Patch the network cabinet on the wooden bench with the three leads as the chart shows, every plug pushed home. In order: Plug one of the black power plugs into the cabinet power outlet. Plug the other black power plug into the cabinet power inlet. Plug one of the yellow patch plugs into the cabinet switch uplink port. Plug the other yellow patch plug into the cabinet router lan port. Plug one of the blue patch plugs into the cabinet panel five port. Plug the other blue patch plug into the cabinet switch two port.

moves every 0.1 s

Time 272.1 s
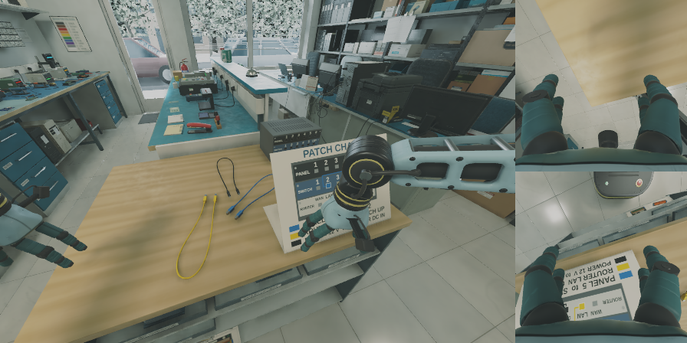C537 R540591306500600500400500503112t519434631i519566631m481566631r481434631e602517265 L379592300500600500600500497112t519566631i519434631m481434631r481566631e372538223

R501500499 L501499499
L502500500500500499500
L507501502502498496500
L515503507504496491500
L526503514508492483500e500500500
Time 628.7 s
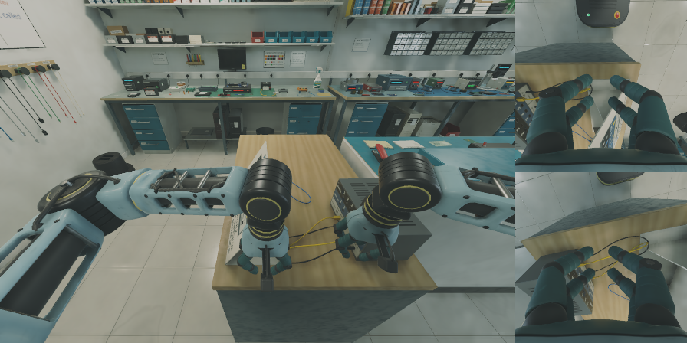C537 R552594304502599510402500520019t519483631i519518631m481517631r481483631e617540259 L500594296500600505400500503023t518520631i519480631m481481631r481519631e425554300

B495543463
B494550458
B494556453
B493561448
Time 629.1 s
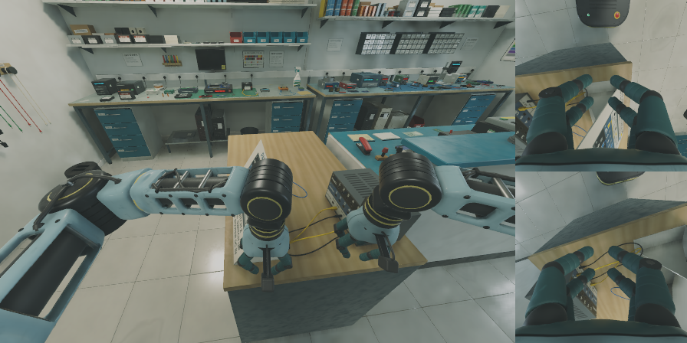C537 R553594304502599511402500520019t519483631i519518631m481517631r481483631e618541260 L500594296500600505400500503023t518520631i519480631m481481631r481519631e426554299

B493565445
B493569442
B493571440
B493573438
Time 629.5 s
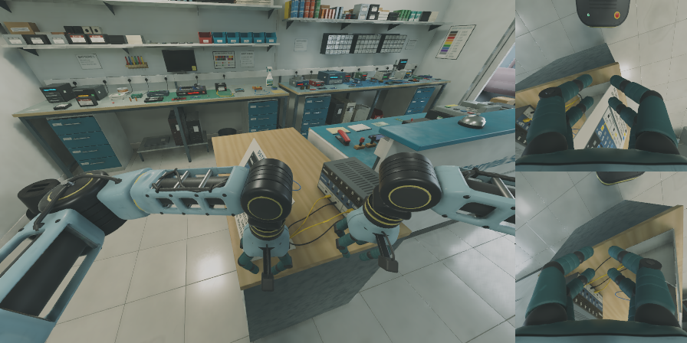C537 R553594304502599511402500520019t519483631i519518631m481517631r481483631e619541261 L501594296500600505400500503023t518520631i519480631m481481631r481519631e427554299

B493573438
B493573438
B493572440
B493569441
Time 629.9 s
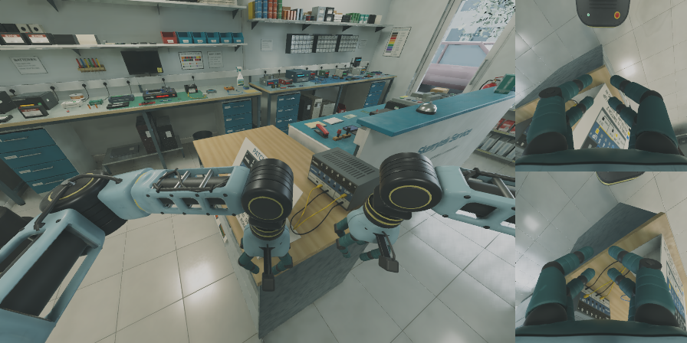C537 R553594304502599511402500520019t519483631i519518631m481517631r481483631e619541261 L501594296500600505400500503023t518520631i519480631m481481631r481519631e428554300

B493566444
B494562448
B494557452
B494551457
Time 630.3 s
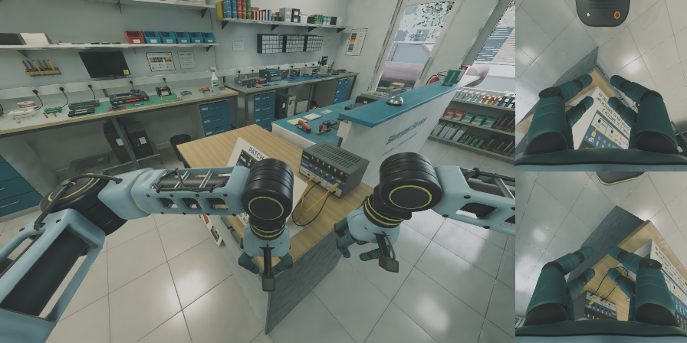C537 R553594304502599510402500520019t519483631i519518631m481517631r481483631e619541260 L501594296500600505400500503023t518520631i519480631m481481631r481519631e428554300

B495544462
B496537468
B496530474
B497522481
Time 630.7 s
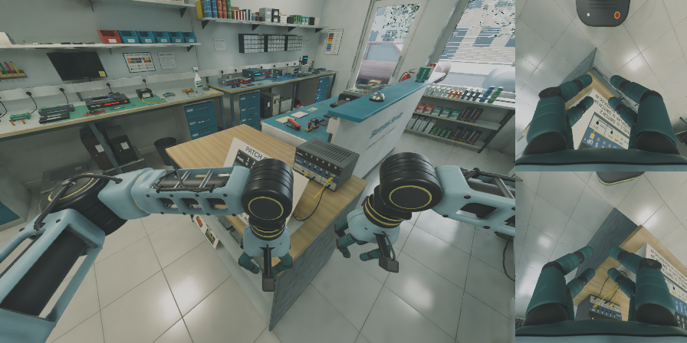C537 R553594304503599510402500520019t519483631i519518631m481517631r481483631e618541258 L501594296500600505400500503023t518520631i519480631m481481631r481519631e427554300

B498514488
hold
B501505497
B503509494
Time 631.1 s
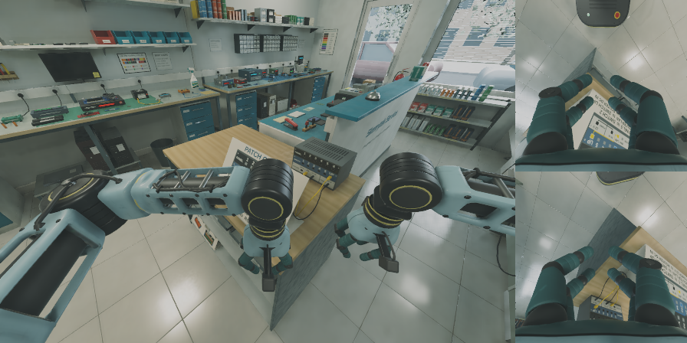C537 R553594304502599511402500520019t519483631i519518631m481517631r481483631e616541258 L501594296500600505400500503023t518520631i519480631m481481631r481519631e426554300

B506516489
B509523484
B512531479
B514537475
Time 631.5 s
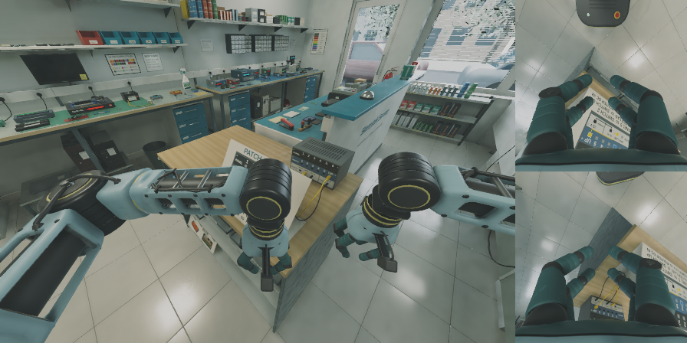C537 R553594304502599511402500520019t519483631i519518631m481517631r481483631e617540258 L500594296500600505400500503023t518520631i519480631m481481631r481519631e426554299

B516543471
B518548467
B520552464
B522556461
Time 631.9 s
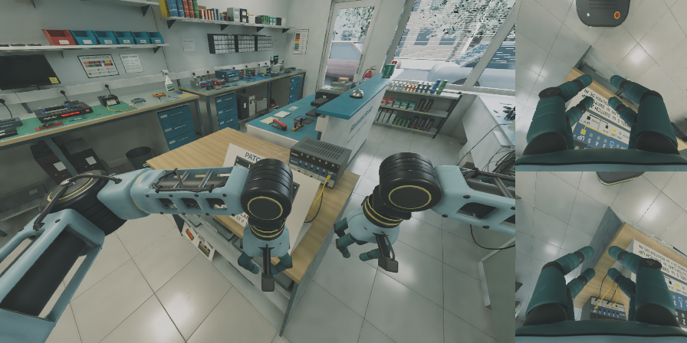C537 R553594304502599511402500520019t519483631i519518631m481517631r481483631e618541258 L500594296500600505400500503023t518520631i519480631m481481631r481519631e427554299

B524561458
B526564456
B527566455
B527568453
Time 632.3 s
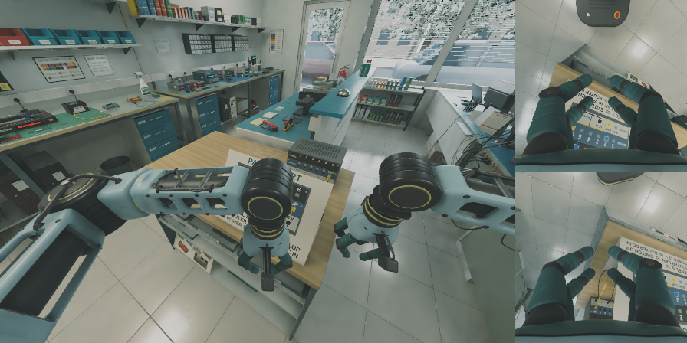C537 R553594304502599510402500520019t519483631i519518631m481517631r481483631e619541258 L501594296500600505400500503023t518520631i519480631m481481631r481519631e428554298

B528569452
B528570452
B528569453
B527568453
